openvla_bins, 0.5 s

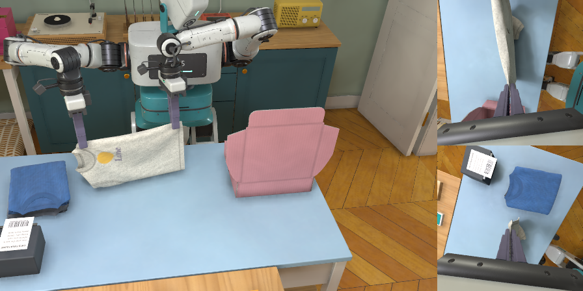R -405 -7 1314, 2 86 51, -39 -46 80, 4. L -139 -68 1410, 2 86 51, -39 -46 80, 4. Base. Camera 1788, 4 -78 -62

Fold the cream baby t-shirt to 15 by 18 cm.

140 170 123 134 120 126 7 136 164 131 134 119 125 1 128 128 128
